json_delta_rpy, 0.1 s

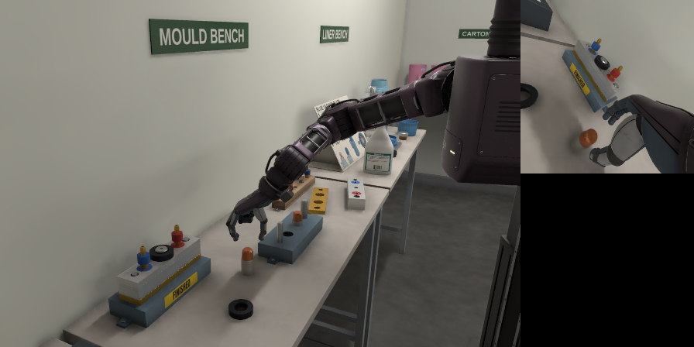R 531 -46 99, 0 0 -100, 100 8 0, 46, tips 12 10 104, 20 69 105, 5 68 105, -8 33 55, -18 33 50. Base. Camera 365 852 559, 14 -94 -32, -99 -15 0

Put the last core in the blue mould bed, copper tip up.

{"arm": {"position": {"x": -0.4, "y": 0.1, "z": -1.7}}}
